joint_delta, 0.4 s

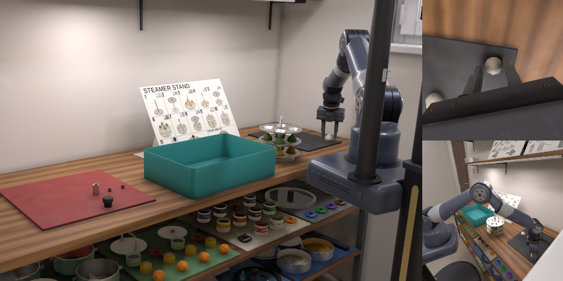R joints 30 69 49 -4 52 24, 616 -335 36, 12 -13 -98, -79 -62 -1, 40. Torso joints 533. Base. Camera -952 1121 543, 85 -47 -26, -48 -88 3

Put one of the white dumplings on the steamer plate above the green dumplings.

R500506500500494501500 B500500500
